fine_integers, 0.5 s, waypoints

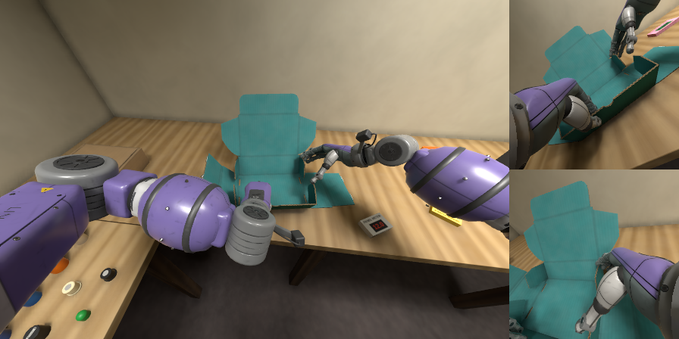R 542 -169 88, -11 72 -68, 98 -2 -18, 96, tips 15 -17 120, 22 112 121, 4 112 122, -12 112 118. L 425 -21 51, 25 -2 -97, -96 8 -25, 0, tips 15 -38 124, 20 -52 126, 4 -51 124, -12 -48 122. Base. Head 0 46. Camera 163 0 474, 69 0 -72, 0 -100 0
54215,-16932,8819,-17735,-16136,-5731,9600,1481,-1749,11992,2205,11158,12093,377,11224,12187,-1233,11222,11837,42501,-2114,5127,-19998,21754,-2806,0,1541,-3849,12422,1995,-5195,12579,431,-5060,12435,-1245,-4831,12170,0,0,0,-14,8044

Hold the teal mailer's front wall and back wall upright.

52241,-16755,8649,-17658,-16150,-5623,9600,1493,-1820,11998,1985,11086,12084,397,11151,12225,-1238,11203,11843,42508,-2114,5100,-20022,21751,-2810,0,1644,-5944,11589,1958,-3893,12046,461,-4584,12208,-1184,-4532,12038,-2,-2,-1,2,8038
